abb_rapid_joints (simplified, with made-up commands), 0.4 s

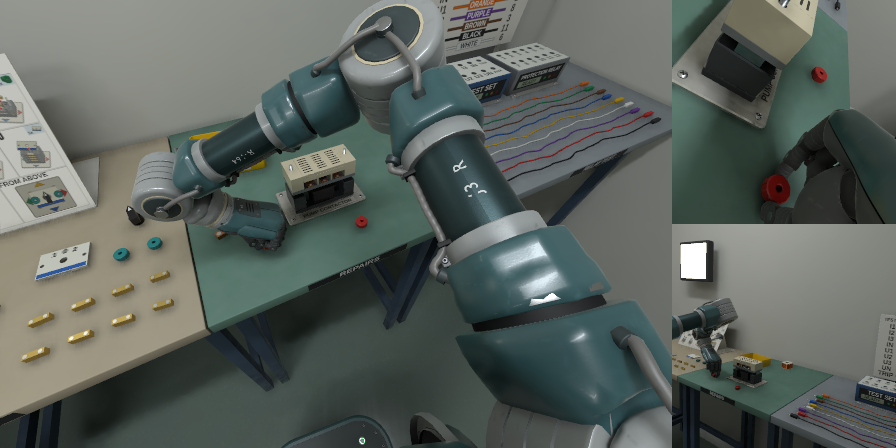R joints 105 5 -118 93 -80 100 -8, 475 -3 15, 1 0 -100, -2 -100 0, 12, tips 15 27 124, 15 64 125, 6 45 63, -10 43 56, -22 42 51. Torso joints 648. Base. Camera 126 -25 482, 59 -20 -78, -32 -95 0
MoveAbsJ [105.3,5.2,-118.0,93.1,-80.1,100.3,-7.5], v10, fine, tool0;
g_MoveTo 12.4;
Set_thumb [15.0,27.3,124.3];
Set_index [15.3,64.5,125.2];
Set_middle [6.5,45.0,62.7];
Set_ring [-10.1,43.0,55.9];
Set_little [-22.0,41.8,50.6];
Set_torso [647.6];
Set_base [0.0,0.0,0.0];

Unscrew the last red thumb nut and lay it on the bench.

MoveAbsJ [106.5,5.6,-117.3,93.9,-79.7,100.9,-8.4], v30, fine, tool0;
g_MoveTo 22.6;
Set_thumb [15.0,18.6,124.3];
Set_index [15.3,73.9,125.2];
Set_middle [6.5,44.0,66.7];
Set_ring [-10.1,42.0,59.9];
Set_little [-22.0,40.8,53.6];
